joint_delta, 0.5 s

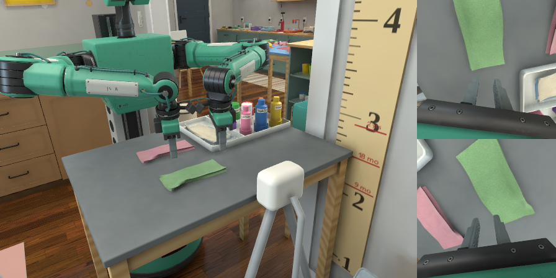R joints 101 28 -103 95 105 -80 -3, 583 -86 79, -9 6 -99, 92 -38 -11, 27. L joints 94 18 -94 79 97 -94 -51, 641 54 84, -9 6 -99, -93 36 11, 27. Torso joints 517. Base. Camera 1348 -435 489, -77 48 -41, 55 83 -5

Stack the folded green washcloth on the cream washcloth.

R483480500368482464236500 L487461507424495528622500 T499 B500500500
